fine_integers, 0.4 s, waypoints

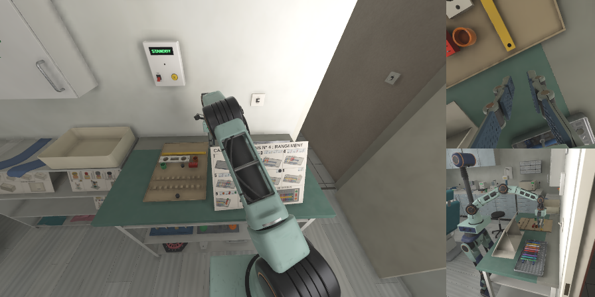R 668 170 88, 1 0 -100, 98 -19 1, 25. Base. Camera 2 132 682, 72 -3 -69, -4 -100 0
66806,16995,8803,24165,19921,109,2520,0,0,0

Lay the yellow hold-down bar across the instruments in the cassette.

67026,26414,7146,22153,22125,225,2520,2,12,0
